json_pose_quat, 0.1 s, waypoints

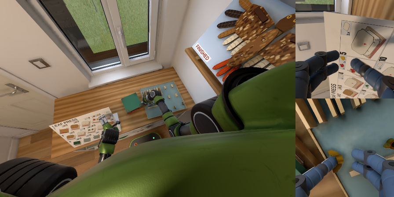R 448 -143 832, 1 0 -100, -37 -93 0, 23, tips 0 -21 146, 12 19 147, -12 18 147. L 365 228 1050, 87 33 -37, -39 0 -92, 18, tips 0 18 146, 12 -17 146, -12 -17 147. Base. Head -20 64. Camera 89 -20 1771, 41 -14 -90, -34 -94 0
{"right": {"position": [0.448, -0.143, 0.832], "rotation": [0.000, -0.982, 0.187, -0.003], "gripper": 0.023, "thumb": [0.000, -0.021, 0.146], "index": [0.012, 0.019, 0.147], "middle": [-0.012, 0.018, 0.147]}, "left": {"position": [0.365, 0.228, 1.050], "rotation": [0.483, -0.646, 0.516, -0.287], "gripper": 0.018, "thumb": [0.000, 0.018, 0.146], "index": [0.012, -0.017, 0.146], "middle": [-0.012, -0.017, 0.147]}, "base": [0.000, 0.000, 0.000], "head": [-0.343, 1.126]}

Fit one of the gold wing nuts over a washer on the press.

{"right": {"position": [0.448, -0.143, 0.831], "rotation": [-0.002, -0.982, 0.187, 0.000], "thumb": [0.000, -0.022, 0.146]}, "left": {"rotation": [0.481, -0.648, 0.516, -0.287], "gripper": 0.017, "thumb": [0.000, 0.017, 0.145]}, "base": [0.000, 0.000, 0.001], "head": [-0.342, 1.125]}
